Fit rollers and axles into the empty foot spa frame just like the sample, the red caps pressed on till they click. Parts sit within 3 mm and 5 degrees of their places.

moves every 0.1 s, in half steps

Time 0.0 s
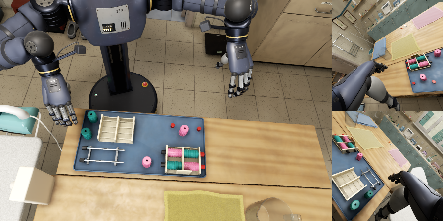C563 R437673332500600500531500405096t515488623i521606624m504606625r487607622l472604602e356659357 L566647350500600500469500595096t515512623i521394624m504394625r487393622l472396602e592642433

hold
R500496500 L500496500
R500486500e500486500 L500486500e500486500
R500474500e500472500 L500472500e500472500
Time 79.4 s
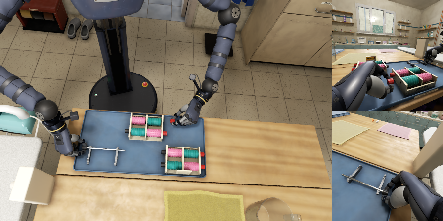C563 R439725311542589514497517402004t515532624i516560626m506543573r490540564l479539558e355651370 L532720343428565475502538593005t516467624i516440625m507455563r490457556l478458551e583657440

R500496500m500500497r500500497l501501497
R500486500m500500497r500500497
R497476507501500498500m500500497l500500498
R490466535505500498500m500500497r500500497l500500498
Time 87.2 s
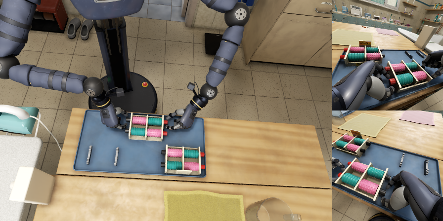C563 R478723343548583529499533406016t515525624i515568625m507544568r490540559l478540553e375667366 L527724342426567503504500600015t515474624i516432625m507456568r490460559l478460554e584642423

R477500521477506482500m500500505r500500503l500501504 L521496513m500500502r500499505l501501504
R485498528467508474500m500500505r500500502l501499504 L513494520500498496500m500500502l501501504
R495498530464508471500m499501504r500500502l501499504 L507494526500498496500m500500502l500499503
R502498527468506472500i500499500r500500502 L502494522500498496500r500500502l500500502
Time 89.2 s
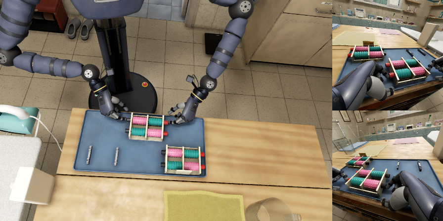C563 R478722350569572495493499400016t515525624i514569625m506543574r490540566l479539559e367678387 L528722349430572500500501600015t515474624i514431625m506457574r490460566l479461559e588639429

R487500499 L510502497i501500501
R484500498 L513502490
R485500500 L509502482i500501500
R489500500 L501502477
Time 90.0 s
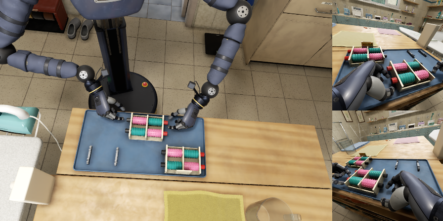C563 R474722350571571497496500400016t515525624i516569626m506543574r490540566l479539559e363676388 L528723342429571502503500600015t515474624i516431626m506457574r490460566l479461559e585640423

L482500502
L491500501
L496500500
hold
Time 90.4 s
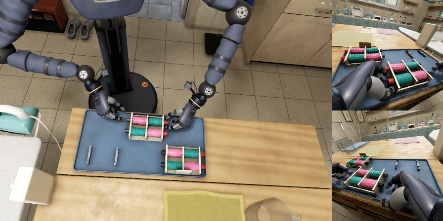C563 R474722350571571497496500400016t515525624i516569626m506543574r490540566l479539559e363675388 L525723343429571502503500600015t515474624i516431626m506457574r490460566l479461559e585641422

hold
L500500500t500497500i500505499
L498500499500502500500t500496500i500506499
hold
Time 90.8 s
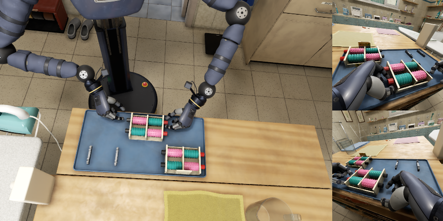C563 R474722350571571497496500400016t515525624i516569626m506543574r490540566l479539559e363675388 L525723342429571503504500600010t515472624i516436625m506457574r490460566l479461559e584641422

Lt500497500i500504500
L501500498t500497500
L503500499t500497500i500503500
L506500500t500497500i500504500
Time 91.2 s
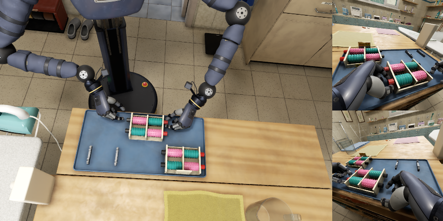C563 R474722350571571497496500400016t515525624i516569626m506543574r490540566l479539559e363676388 L525723342429571503504500600007t515469624i516438625m506457574r490460566l479461559e584641422

L511500500t500498499i500502499
L511500500t500493498i501508497m500500498r500500498l500500499
L509500499t501487496i502514495m500500497r500500497l501500497
Lt501485495i502515495
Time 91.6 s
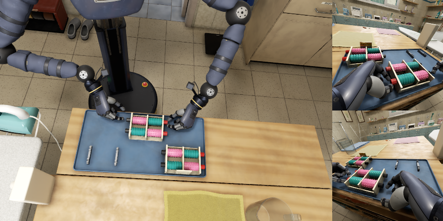C563 R474722350571571497496500400016t515525624i516569626m506543574r490540566l479539559e363676388 L527723342429571503504500600002t515466623i516441624m506457573r490460564l479461558e584640422

Lt501490497i502509497m500500497r500500497l501499497
Lt500499500i500501500m500500497r500500497l501499497
L497498501t500501500i500499500m500500497
Lm500500497r500500497l500500498
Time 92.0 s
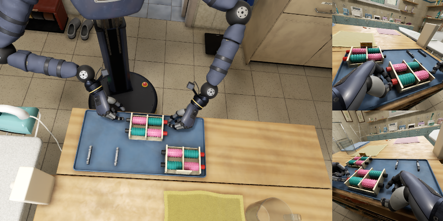C563 R474722350571571497496500400016t515525624i516569626m506543574r490540566l479539559e363676388 L528723342429571503504500600000t515462622i517446623m507456569r490460561l479460554e585640422

Lt500499500i500501500m500500497l500500498
hold
Lt500501501i500499501
L499500502t500507501i499493501m500500502r500500502l500500503
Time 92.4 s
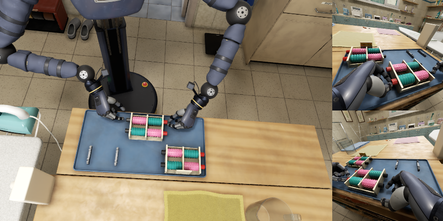C563 R474722350571571497496500400016t515525624i516569626m506543574r490540566l479539559e363676388 L528723342429571503504500600000t515462623i517446624m507456567r491460559l479460553e585640422

Lt500512502i499488502m500500505r499499505l500501503
Lt500512502i499487502m500500504l500501506
Lt500508501i499489501r500500504
Li499496500m500500502r500500502l500500503
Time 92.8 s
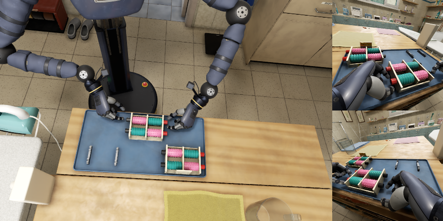C563 R474722350571571497496500400016t515525624i516569626m506543574r490540566l479539559e363676388 L527723342429571503504500600015t515474624i515431625m507456571r490460564l479461559e585640422

Lr500500502
Lm499500502
L498500499m499500502
L494498500
L490498503
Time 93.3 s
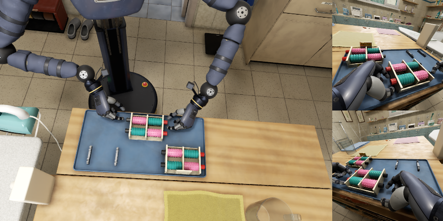C563 R474722350571571497496500400016t515525624i516569626m506543574r490540566l479539559e363676388 L527723342429571503504500600016t515475624i515431625m506457574r490459566l478461559e585640422

L488498504
L488500504500498500500
hold
L497500501
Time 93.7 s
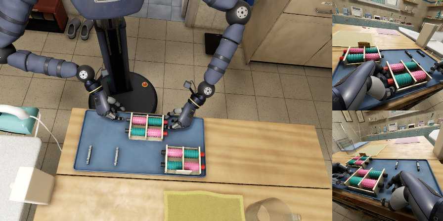C563 R474722350571571497496500400016t515525624i516569626m506543574r490540566l479539559e363676388 L525723343429571502503500600016t515475624i515431625m506457574r490459566l478461559e585641422

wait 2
Lt500499500
L498500499t500495500i500505500
L496500499501500498500
L499500497t500495500i500505500
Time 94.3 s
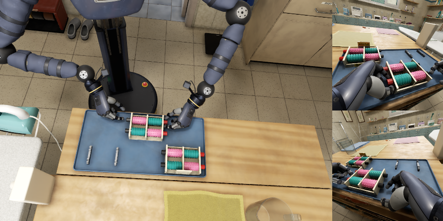C563 R474722350571571497496500400016t515525624i516569626m506543574r490540566l479539559e363676388 L524723343430571502503500600010t515471624i515435625m506457574r490459566l478461559e584640422

L501500498t500496500i501505500
Lt500496500i501505500
Lt500496500i501505500
Lt500498499i500503499
Lt501492497i501508497m500500499r500500499l501500499
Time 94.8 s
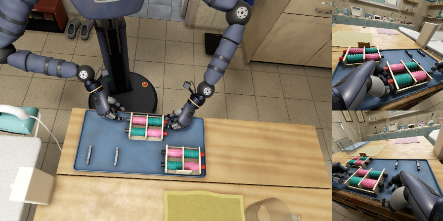C563 R474722350571571497496500400016t515525624i516569626m506543574r490540566l479539559e363676388 L524723342430571502503500600005t515468625i516438626m506457574r490459566l478461559e584640422

L502500501t501486495i502514495m501500497r500500497l501500497
L504500501t501484495i502515495
L508500501i502515495m500500497r500500497
L513500499m500500497r500500497l501499497
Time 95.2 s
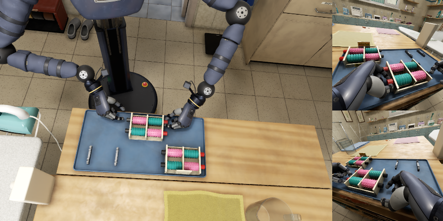C563 R474722350571571497496500400016t515525624i516569626m506543574r490540566l479539559e363676388 L524723343430571503504500600004t516467624i516440625m507456571r490459563l479461557e584640422

R500500500 L513500499m500500497
L509500499m500500497r500500497
Lm500500497r500499497l500500498
hold
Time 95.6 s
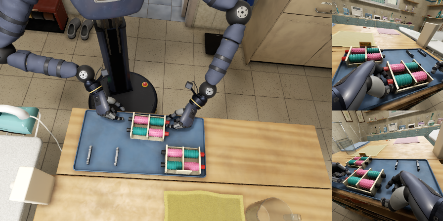C563 R474722350571571497496500400016t515525624i516569626m506543574r490540566l479539559e363675388 L526723342430571502503500600004t516467624i516440625m507456567r490459559l479460553e585640422

Lm500500497r500499497l500500498
hold
R500498500t500497500i500503499 Lt501489496i502511496l500499499
R493488502t500494500i500505499 Lt500496499i500504499m500500501r500500501l500500501
R488472497 Lt500501500i500499500
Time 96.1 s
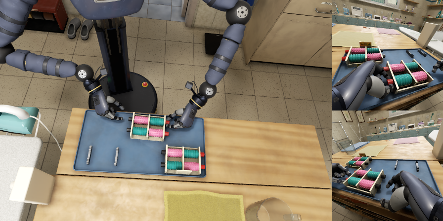C563 R473721350571571497496500400020t515522624i516571625m506543574r490540566l479539559e362675388 L526723342430571502503500600004t516467624i516439625m507456565r490458557l479460552e585640422

R492450482t500497500i499503500e487474473 L502500501t500502500i500498500
R497432464e491466458 L502498501t500503500i500497500m500500501
R501426453e496464455 L504490500t500504500i500496500
R507428451e502468458 L506478500t500511500i499488500m500500502r500500502l501501502
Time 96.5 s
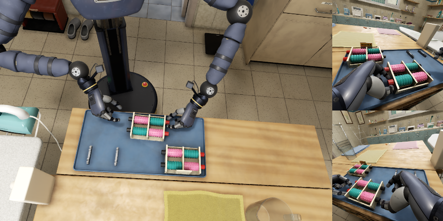C563 R473706342571571497496500400024t515519624i515574625m506543574r490540566l479539559e360668380 L527722342430571502503500600011t515471624i516435625m507456566r490459558l479460553e585639422

R504446463 L508460501i499490500m500499504l501502503
R502468479 L512444503t500508500r500501506l500501505
R501486492 L523436511m500500506l500500503
L533436520r500501505l500499503
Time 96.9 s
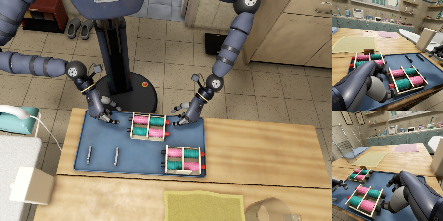C563 R473700338571571497496500400024t515519624i515574625m506543574r490540566l479539559e360665376 L530711343430571502503500600024t515480624i515426625m507456571r490460563l479462557e589630425

L539438526e523452539
L541442527
L532458521l500500501
L519476512
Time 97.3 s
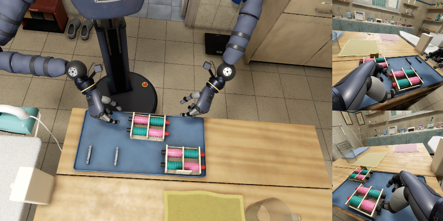C563 R473700338571571497496500400024t515519624i515574625m506543574r490540566l479539559e360665376 L539699349430571502503500600025t515481624i515426625m507456574r490460566l479461559e593620433

L507490505
hold
hold
hold
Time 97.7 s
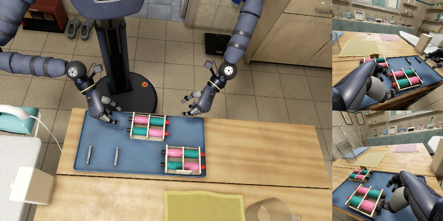C563 R473700338571571497496500400024t515519624i515574625m506543574r490540566l479539559e360665376 L540698349430571502503500600025t515481624i515426625m507456574r490460566l479461559e593619434

hold
hold
hold
hold
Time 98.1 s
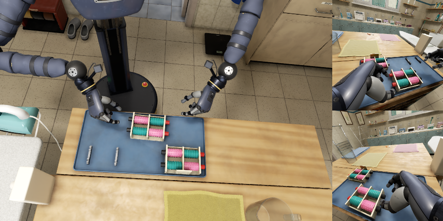C563 R473700338571571497496500400024t515519624i515574625m506543574r490540566l479539559e360665376 L540698349430571502503500600025t515481624i515426625m507456574r490460566l479461559e593619434

hold
hold
hold
hold
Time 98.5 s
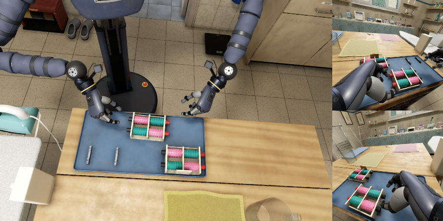C563 R473700338571571497496500400024t515519624i515574625m506543574r490540566l479539559e360665376 L540698349430571502503500600025t515481624i515426625m507456574r490460566l479461559e593619434

done
